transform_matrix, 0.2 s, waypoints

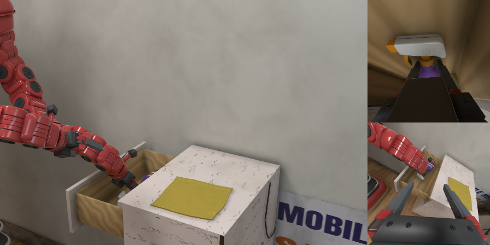R 674 -17 1036, -6 82 -57, 91 28 30, 80. L 633 290 735, 12 58 -81, -98 21 1, 44. Camera 1497 -916 1590, -45 81 -36, 87 49 1
right matrix: -0.406 0.912 -0.063 0.674 0.502 0.280 0.818 -0.017 0.764 0.300 -0.571 1.036; gripper: 0.080
left matrix: -0.174 -0.978 0.117 0.633 -0.787 0.209 0.580 0.290 -0.592 0.009 -0.806 0.735; gripper: 0.044

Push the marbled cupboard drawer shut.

right matrix: -0.405 0.912 -0.062 0.674 0.503 0.278 0.818 -0.016 0.764 0.300 -0.571 1.036
left matrix: -0.174 -0.978 0.117 0.633 -0.787 0.209 0.580 0.285 -0.592 0.008 -0.806 0.757
